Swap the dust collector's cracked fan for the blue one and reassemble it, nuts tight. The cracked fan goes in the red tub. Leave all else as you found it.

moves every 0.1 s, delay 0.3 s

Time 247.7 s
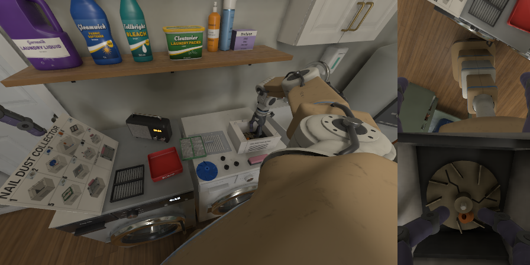C544 R584641395501600500515500401030t500476646i500523646e580545345 L415539280500600500571500571126t500575646i500426647e437477217 E455544

R499498497500548501500
R499498497500547501500
R500498497500547500500
R499498497500546500500
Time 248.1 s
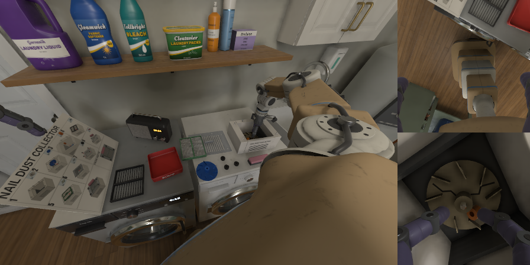C544 R584641395500600500455500411031t500476646i500523646e580546345 L415539280500600500571500571126t500575646i500426647e437477217 E455544

R499498497500547500500
R499498497500546500500
R499498497500546500500
R498498496500546501500
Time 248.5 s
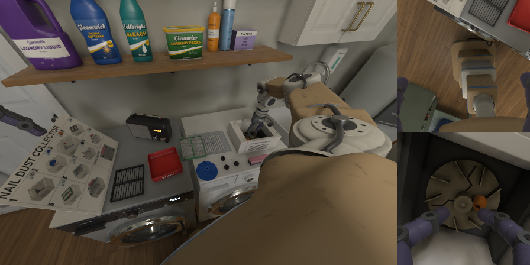C544 R584641395500600500407500462031t500476646i500523646e580547345 L415539280500600500571500571126t500575646i500426647e437477217 E455544

R497498496500546501500
R495498495500547500500
R493498494500547500500
R493498494500546500500
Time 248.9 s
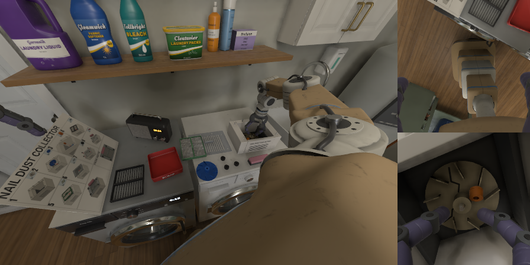C544 R583641395500600500405500530031t500476646i500523646e580549345 L415539280500600500571500571126t500575646i500426647e437477217 E455544

R493498494500546500500
R493498494500541500500
R494497495500531501500
R497498496500519501500
